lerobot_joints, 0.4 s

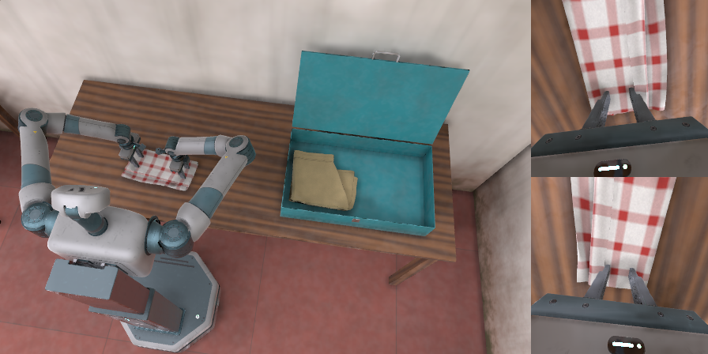R joints 85 25 -113 108 77 -68 3, 528 -86 815, 1 0 -100, 99 -12 1, 44. L joints 91 31 -120 106 81 -61 -19, 555 156 815, 1 -1 -100, -99 11 -1, 45. Torso joints 737. Base. Camera -274 -590 2601, 42 5 -91, 14 -99 1
{"right_j1.pos": 85.3, "right_j2.pos": 24.9, "right_j3.pos": -112.5, "right_j4.pos": 108.0, "right_j5.pos": 76.8, "right_j6.pos": -68.4, "right_j7.pos": 3.4, "right_grip.pos": 35, "left_j1.pos": 90.7, "left_j2.pos": 31.1, "left_j3.pos": -119.9, "left_j4.pos": 106.4, "left_j5.pos": 80.7, "left_j6.pos": -61.1, "left_j7.pos": -18.8, "left_grip.pos": 35, "t1.pos": 737.4, "forward.pos": 0.0, "left.pos": 0.0, "turn_left.pos": 0.0}

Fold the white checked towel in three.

{"right_j1.pos": 85.0, "right_j2.pos": 25.2, "right_j3.pos": -112.6, "right_j4.pos": 109.3, "right_j5.pos": 76.0, "right_j6.pos": -68.3, "right_j7.pos": 4.7, "right_grip.pos": 41, "left_j1.pos": 90.6, "left_j2.pos": 31.4, "left_j3.pos": -120.2, "left_j4.pos": 107.8, "left_j5.pos": 79.9, "left_j6.pos": -61.3, "left_j7.pos": -17.5, "left_grip.pos": 41, "t1.pos": 737.2, "forward.pos": -0.1, "left.pos": 0.0, "turn_left.pos": 0.0}
